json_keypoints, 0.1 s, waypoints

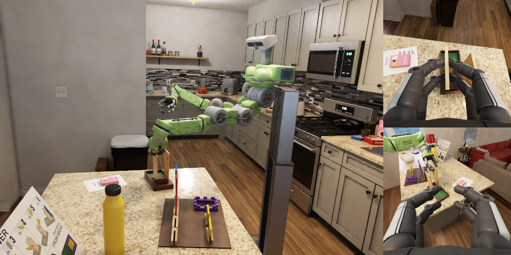R 658 -43 1276, 21 90 -38, 97 -22 -1, 27, tips 18 -22 147, 18 21 146, -18 21 147, -18 -21 147. L 644 379 1124, 24 -69 -68, -94 -35 3, 0, tips 19 6 145, 18 -9 146, -18 -7 145, -18 6 145. Base. Camera 389 1831 1620, 4 -97 -24, -100 -6 4
{"right": {"points": [633.0, -151.1, 1321.7, 634.7, -37.4, 1276.6, 680.7, -48.0, 1276.4], "thumb": [18.4, -21.7, 146.9], "index": [18.4, 21.5, 146.3], "middle": [-18.4, 21.1, 146.6], "ring": [-18.4, -21.0, 146.6]}, "left": {"points": [615.5, 462.5, 1205.5, 634.6, 376.0, 1124.0, 653.3, 383.0, 1123.3], "thumb": [18.6, 5.9, 145.5], "index": [18.4, -8.9, 145.9], "middle": [-18.4, -7.5, 145.2], "ring": [-18.4, 6.3, 145.2]}, "base": [0.0, 0.0, 0.000]}

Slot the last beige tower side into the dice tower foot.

{"right": {"points": [632.3, -150.9, 1321.6, 634.2, -37.3, 1276.5, 679.8, -47.8, 1276.2], "thumb": [18.4, -21.8, 146.0], "index": [18.4, 21.8, 146.4], "middle": [-18.4, 21.9, 146.4], "ring": [-18.4, -21.1, 146.4]}, "left": {"points": [611.4, 462.5, 1202.7, 632.6, 377.7, 1119.9, 651.2, 385.1, 1119.4], "thumb": [18.4, -25.8, 122.5], "index": [18.4, 36.9, 108.9], "middle": [-18.4, 35.5, 111.0], "ring": [-18.4, -35.5, 110.8]}, "base": [0.1, 0.0, 0.000]}
